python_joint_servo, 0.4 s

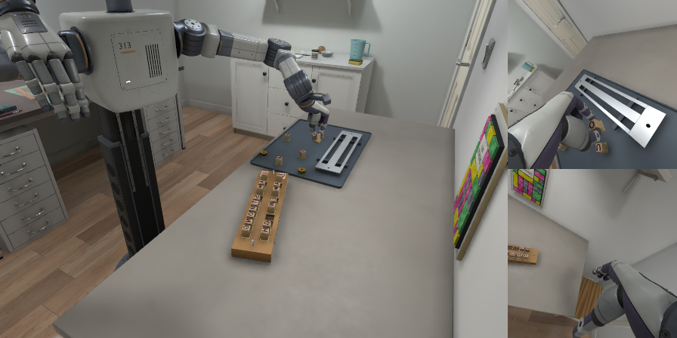R joints 98 74 -63 120 -97 93 -137, 469 -328 1261, 0 0 -100, 100 0 0, 96, tips 15 -12 123, 21 106 124, 4 106 125, -13 107 122, -28 104 102. L joints 63 64 -75 107 45 -105 122, 498 428 970, 0 0 -100, -11 -99 0, 5, tips 15 -32 124, 16 -60 125, 7 -45 62, -10 -42 56, -22 -41 51. Torso joints 771. Base. Camera 1046 -487 1434, -59 63 -50, 73 69 1
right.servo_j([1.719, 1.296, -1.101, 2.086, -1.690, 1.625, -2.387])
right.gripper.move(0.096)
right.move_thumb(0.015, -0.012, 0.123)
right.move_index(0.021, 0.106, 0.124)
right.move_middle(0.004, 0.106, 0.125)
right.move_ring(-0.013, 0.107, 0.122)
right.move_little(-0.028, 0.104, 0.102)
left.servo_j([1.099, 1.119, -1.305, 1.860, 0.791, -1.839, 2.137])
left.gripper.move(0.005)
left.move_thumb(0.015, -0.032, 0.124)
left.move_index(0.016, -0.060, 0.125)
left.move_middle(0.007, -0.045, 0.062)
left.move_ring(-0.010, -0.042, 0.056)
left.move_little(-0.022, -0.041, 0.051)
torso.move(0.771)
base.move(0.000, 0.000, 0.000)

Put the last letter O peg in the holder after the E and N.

right.servo_j([1.719, 1.296, -1.100, 2.085, -1.689, 1.625, -2.387])
left.servo_j([1.157, 0.890, -1.362, 1.870, 0.739, -1.882, 2.082])
left.gripper.move(0.000)
left.move_thumb(0.017, -0.049, 0.118)
left.move_index(0.018, -0.043, 0.119)
left.move_middle(0.006, -0.045, 0.062)
left.move_ring(-0.011, -0.042, 0.056)
left.move_little(-0.021, -0.041, 0.051)
